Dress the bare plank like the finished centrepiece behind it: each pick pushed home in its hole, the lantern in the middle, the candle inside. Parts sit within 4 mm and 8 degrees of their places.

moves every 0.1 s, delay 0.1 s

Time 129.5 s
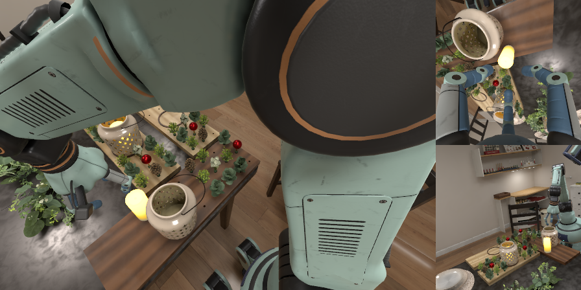C550 R436600301504599514400503506050t500465646i528516645m473516645e514512280 E458550

R470501494504518503500t500496501
R470501494504518503500
R470502494504518503500
R470503494504518504500
R470504494504517504500
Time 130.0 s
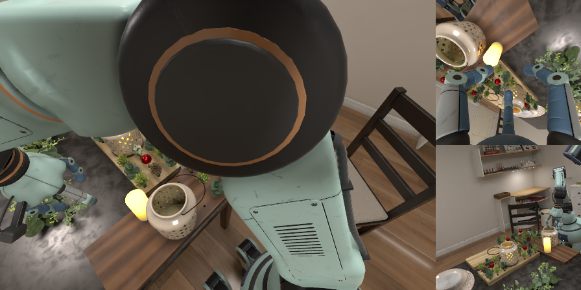C550 R420601298505598520408497540059t500462647i532519647m468519647e500518279 E458550

R471505495504517504500
R477507496504517504500
R484508497503516504500
R491507498502510503500
R497505499
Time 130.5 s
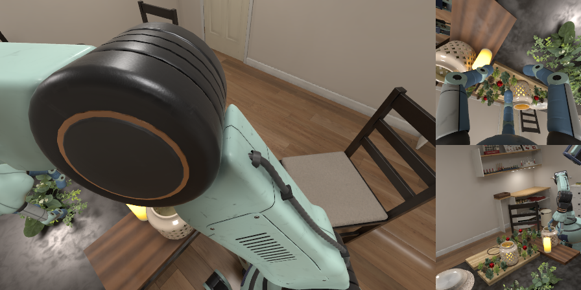C550 R408604295506597524425488565059t500462647i532519647m468519647e489525278 E458550

hold
R500501500500500500500
hold
hold
R500499500
